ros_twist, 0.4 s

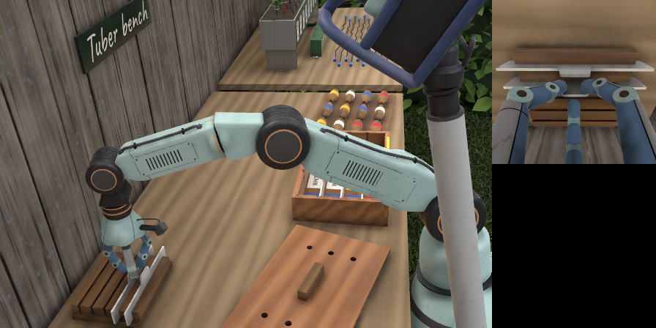R 579 270 75, 0 0 -100, 34 94 0, 24, tips 0 -20 146, 17 9 146, -18 10 147. Base. Camera -81 975 846, 39 -77 -50, -91 -40 -9

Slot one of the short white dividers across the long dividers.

twist: {linear: {x: 0.000, y: 0.000, z: -0.018}, angular: {x: 0.00, y: 0.00, z: 0.00}}
gripper: {position: 0.021}
thumb: {thumb_x: 0.000, thumb_y: 0.005, thumb_z: 0.000}
index: {index_x: -0.005, index_y: -0.001, index_z: 0.000}
middle: {middle_x: 0.006, middle_y: -0.005, middle_z: 0.000}
cmd_vel: {linear: {x: 0.000, y: 0.000}, angular: {z: 0.000}}
